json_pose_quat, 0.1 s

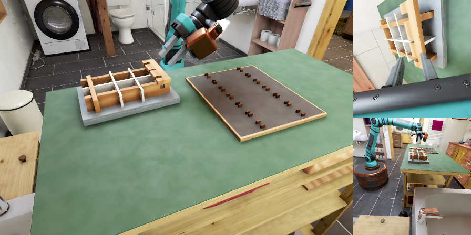R 951 53 981, 34 -67 -66, -30 58 -75, 34. Base. Camera 1592 115 1253, -79 -4 -62, -5 100 0
{"arm": {"position": [0.951, 0.053, 0.981], "rotation": [0.096, -0.213, 0.884, -0.404], "gripper": 0.034}, "base": [0.000, 0.000, 0.000]}

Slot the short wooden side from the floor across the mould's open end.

{"arm": {"position": [0.954, 0.059, 0.967], "rotation": [0.106, -0.209, 0.864, -0.446]}}
